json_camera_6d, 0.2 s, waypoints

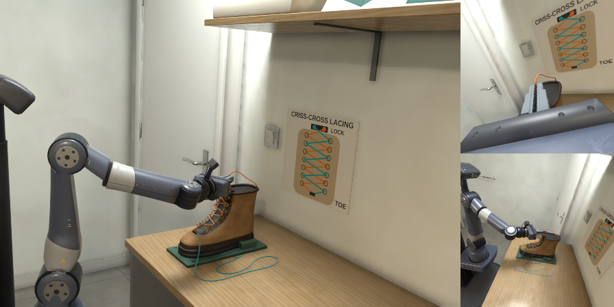R -5 83 1436, 52 -15 84, 85 17 -50, 4. Base. Camera 642, 6 -98 -21
{"arm": {"position": [-0.005, 0.083, 1.436], "rotation": [0.069, -0.973, -0.220, 0.851, 0.173, -0.496], "gripper": 0.004}, "base": [0.000, 0.000, 0.000]}

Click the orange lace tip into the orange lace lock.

{"arm": {"position": [-0.005, 0.086, 1.437], "rotation": [0.069, -0.973, -0.220, 0.851, 0.173, -0.496], "gripper": 0.000}, "base": [0.000, 0.000, 0.001]}
